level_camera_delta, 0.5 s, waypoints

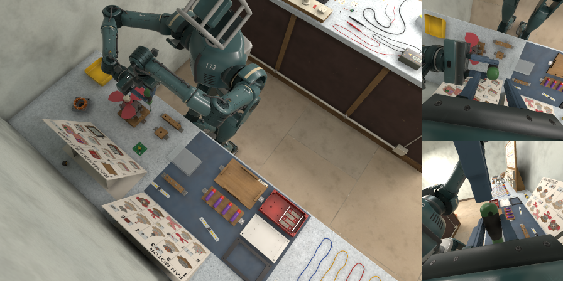R -261 1063 662, 78 21 -59, -60 -1 -80, 33. L -253 996 654, -12 99 9, 79 15 -60, 52. Base. Camera 1422, 0 92 40, 100 0 0

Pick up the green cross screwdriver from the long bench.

R500500500500500500468 L500500500 B506443482
